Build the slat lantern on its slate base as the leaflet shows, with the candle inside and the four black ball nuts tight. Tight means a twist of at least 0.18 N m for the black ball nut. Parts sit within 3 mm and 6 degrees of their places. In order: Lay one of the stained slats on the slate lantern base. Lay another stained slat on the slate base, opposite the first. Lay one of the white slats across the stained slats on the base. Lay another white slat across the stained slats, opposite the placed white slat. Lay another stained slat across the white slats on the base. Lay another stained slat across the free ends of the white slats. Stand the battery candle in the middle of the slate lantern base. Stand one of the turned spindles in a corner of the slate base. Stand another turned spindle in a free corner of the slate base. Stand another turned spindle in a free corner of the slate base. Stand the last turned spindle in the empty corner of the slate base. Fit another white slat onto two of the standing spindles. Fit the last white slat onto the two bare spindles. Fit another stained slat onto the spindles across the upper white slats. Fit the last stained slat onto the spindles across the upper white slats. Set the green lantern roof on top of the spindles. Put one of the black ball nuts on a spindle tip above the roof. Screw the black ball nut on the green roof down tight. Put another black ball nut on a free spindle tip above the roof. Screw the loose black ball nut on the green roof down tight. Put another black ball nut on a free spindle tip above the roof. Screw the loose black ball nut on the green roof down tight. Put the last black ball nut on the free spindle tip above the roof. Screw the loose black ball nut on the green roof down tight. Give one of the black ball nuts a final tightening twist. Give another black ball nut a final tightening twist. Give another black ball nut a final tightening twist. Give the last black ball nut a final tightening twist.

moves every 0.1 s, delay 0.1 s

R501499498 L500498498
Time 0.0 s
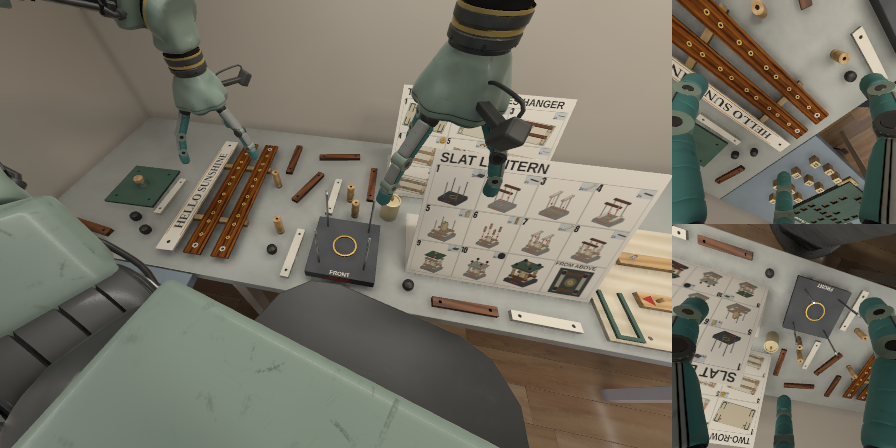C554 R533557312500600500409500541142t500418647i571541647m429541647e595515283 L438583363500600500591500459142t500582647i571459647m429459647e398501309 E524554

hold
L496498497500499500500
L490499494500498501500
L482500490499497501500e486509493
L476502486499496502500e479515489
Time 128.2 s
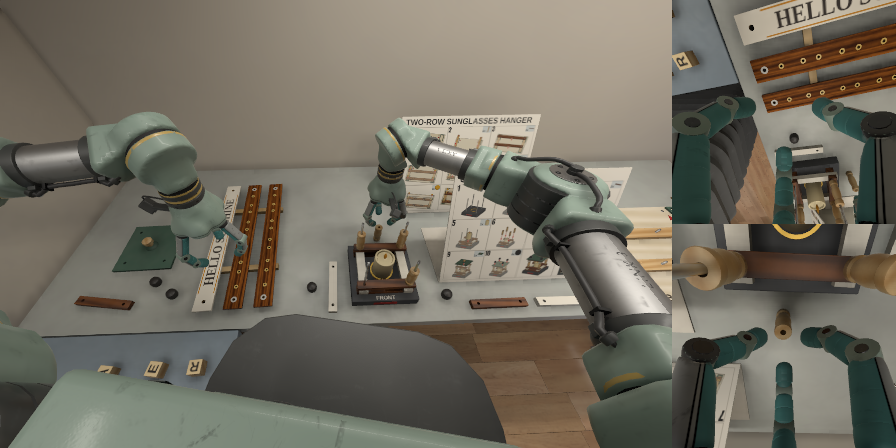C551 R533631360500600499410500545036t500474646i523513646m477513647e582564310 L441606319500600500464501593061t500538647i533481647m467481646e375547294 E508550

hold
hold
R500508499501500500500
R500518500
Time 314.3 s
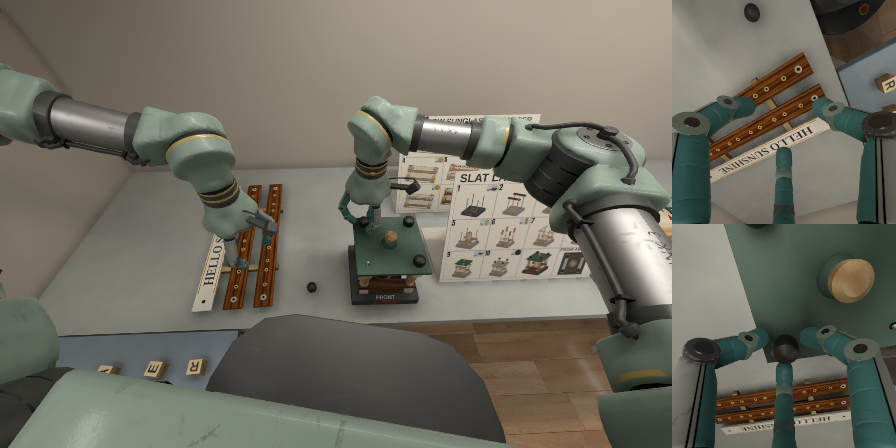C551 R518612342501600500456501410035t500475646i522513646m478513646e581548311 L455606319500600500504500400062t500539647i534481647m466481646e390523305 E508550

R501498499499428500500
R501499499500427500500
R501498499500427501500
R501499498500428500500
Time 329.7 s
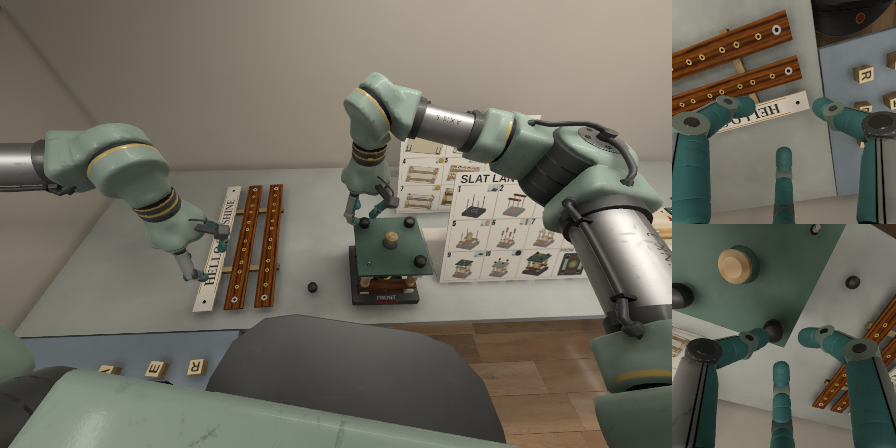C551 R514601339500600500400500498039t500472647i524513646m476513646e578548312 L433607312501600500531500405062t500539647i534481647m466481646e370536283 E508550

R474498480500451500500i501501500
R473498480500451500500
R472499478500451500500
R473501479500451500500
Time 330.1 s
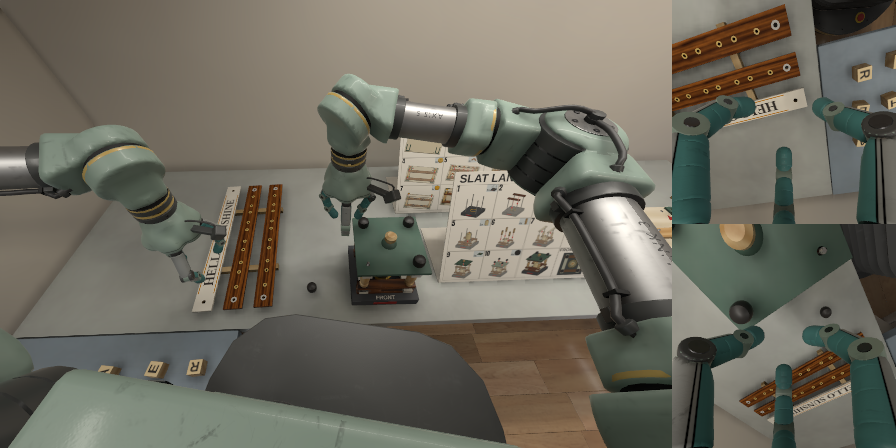C551 R504601333500600500418501443042t500470647i525514646m475514647e571544313 L432607312500600500532500405062t500539647i534481647m466481646e369535282 E508550

R475504479500451500500
R477510480499451500500
R478515482500451500500
R479522484500451501500
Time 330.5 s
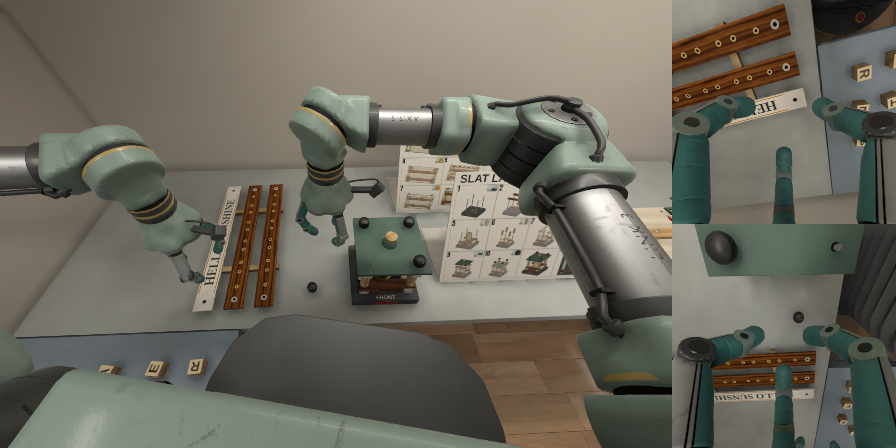C551 R495603326501600500464500407042t500470647i525514646m475514647e563542314 L432607312500600500532500405062t500539647i534481647m466481646e370535283 E508550

R481529485500451501500
R483538486500451500500
R486547487500451500500e482526502
R489556490500453500500
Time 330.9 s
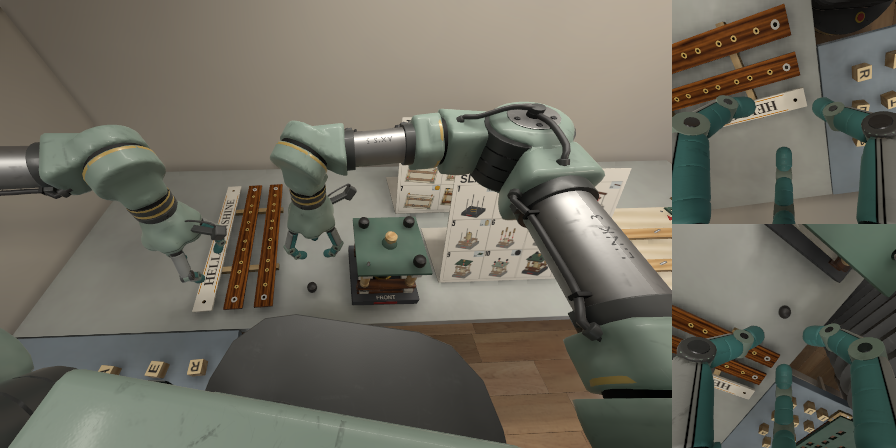C551 R488614321501600500523500403042t500470647i525514646m475514647e557547315 L432607312500600500532500405062t500539647i534481647m466481646e370535283 E508550

R493563493500456501500
R496559496500463501500
R499547497500473501500
R501529498501484500500
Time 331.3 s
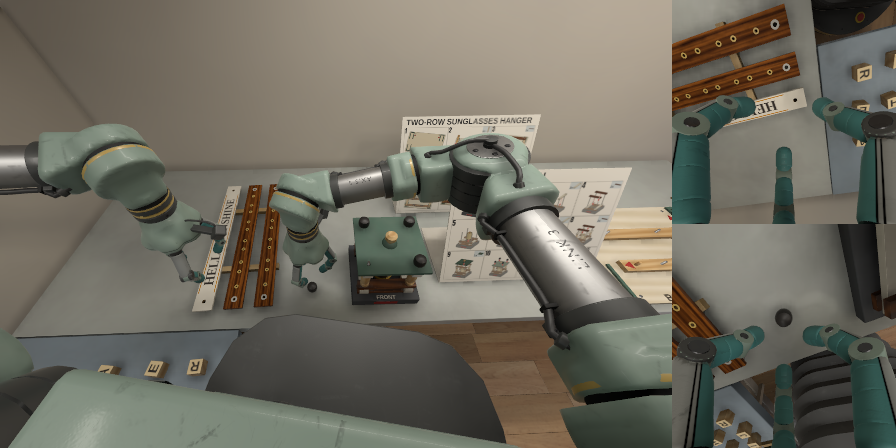C551 R485635319500600500567500426042t500470647i525514646m475514647e553559314 L432606312500600500532500405062t500539647i534481647m466481646e370535283 E508550

R501514498501492500500
hold
hold
hold
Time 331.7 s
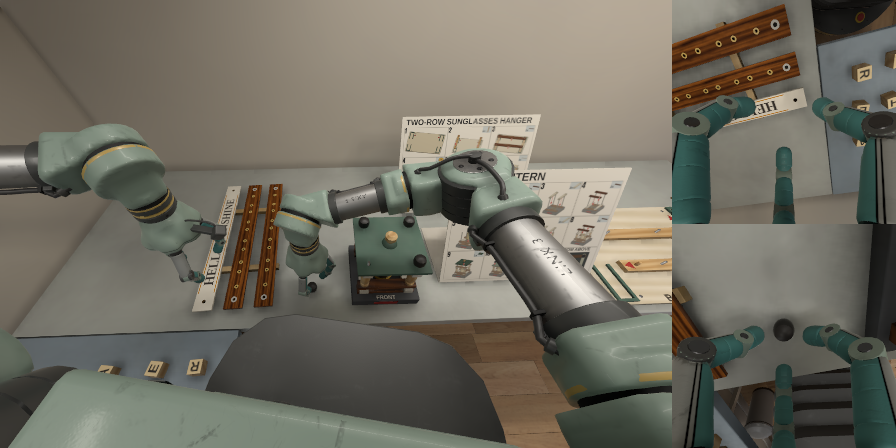C551 R485641319500600500575500434042t500470647i525514646m475514647e552561314 L432606312500600500532500405062t500539647i534481647m466481646e370535283 E508550

hold
hold
L502498499
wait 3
R501508499
R501517499
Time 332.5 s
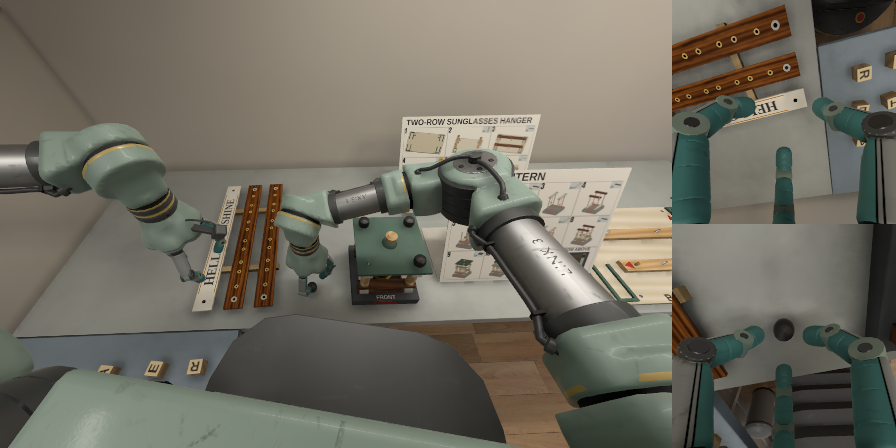C551 R485641319500600500575500434042t500470647i525514646m475514647e552561314 L432606312500600500532500405062t500539647i534481647m466481646e370535283 E508550

R501523498499500500500
R501521499
R501517499
R501512499
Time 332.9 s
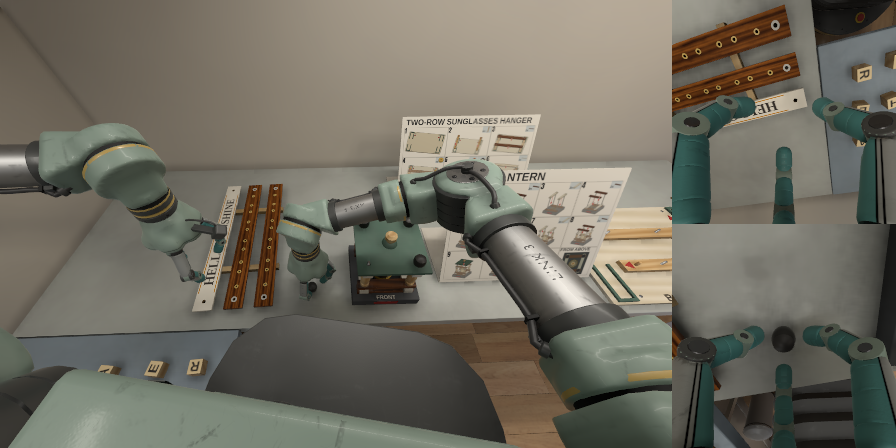C551 R485648319500600499575499434042t500470647i525514646m475514647e551566313 L432606312500600500532500405062t500539647i534481647m466481646e370535283 E508550

R501507499
hold
hold
hold
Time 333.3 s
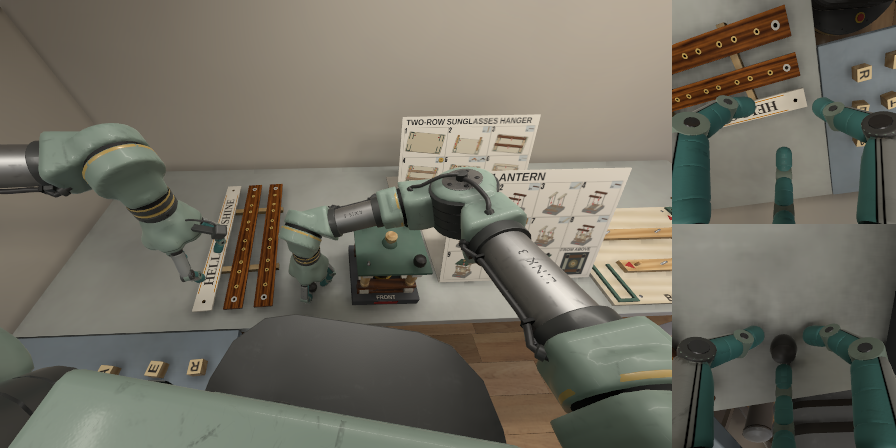C551 R485651319500600499575499434042t500470647i525514646m475514647e551568313 L432606312500600500532500405062t500539647i534481647m466481646e370535283 E508550

R501499498t500504500i497499500m504498500
R500500497501500500500t500512500i490495500m510494500
Rt500512500m510494500
Rt500506500i495497500m504498500
Rt500505498i494496497m507496497
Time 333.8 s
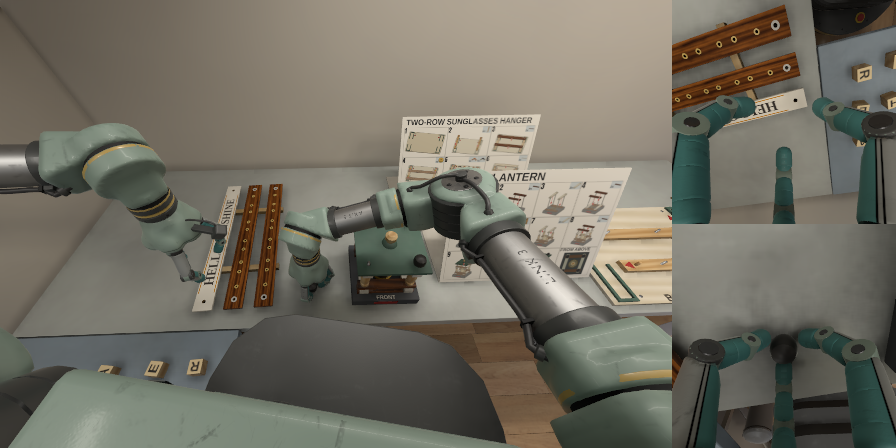C551 R485652319500600500575500433024t500481647i518511647m483510647e551568313 L432606312500600500532500405062t500539647i534481647m466481646e370535283 E508550

Rt500509496i488493494m512493494
Rt500514493i482490490m518490490
R501496499i483491491
R502483499500498501500
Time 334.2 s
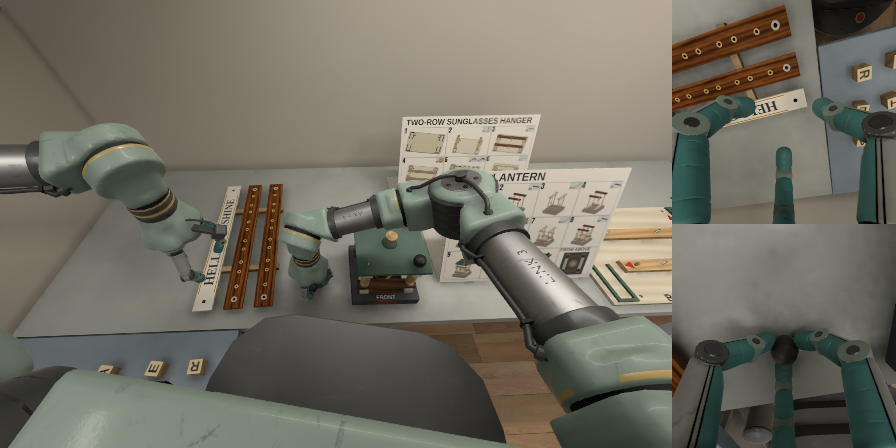C551 R485652319500600500575500434020t500482646i517509646m484509646e551568313 L432606312500600500532500405062t500539647i534481647m466481646e370535283 E508550

R503466499500494501500
R506447499500484501500
R509436498500474500500
R514435498500464500500
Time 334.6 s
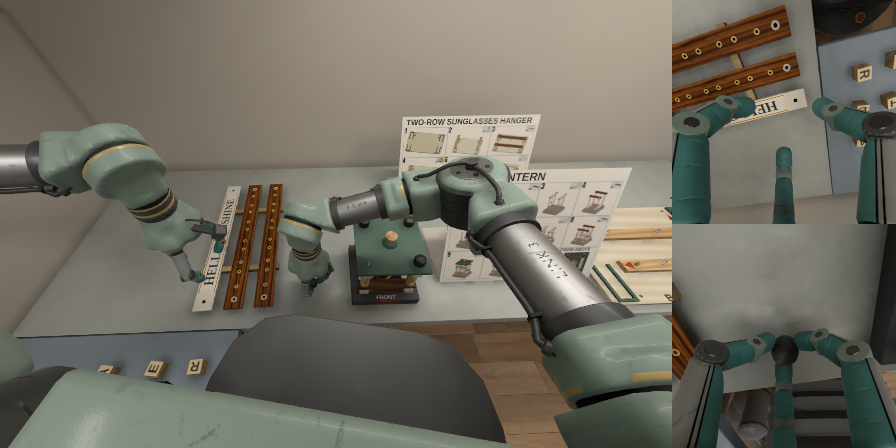C551 R486640319499600500582501442020t500482646i517510646m484509646e554556315 L432606312500600500532500405062t500539647i534481647m466481646e370535283 E508550

R518442498500458500500
R520453499500455500500
R521462499500454500500
R521469498500453499500
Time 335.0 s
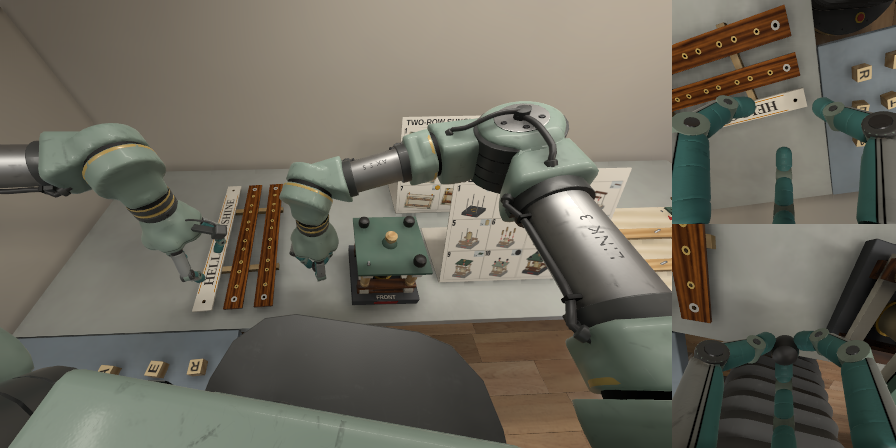C551 R492620319499600501599501489020t500482646i517509646m484509646e561539314 L432606312500600500532500405062t500539647i534481647m466481646e370535283 E508550

R522474498500453499500
R522478498500453500500
R523480498500454500500e521482494
R523483498500454500500
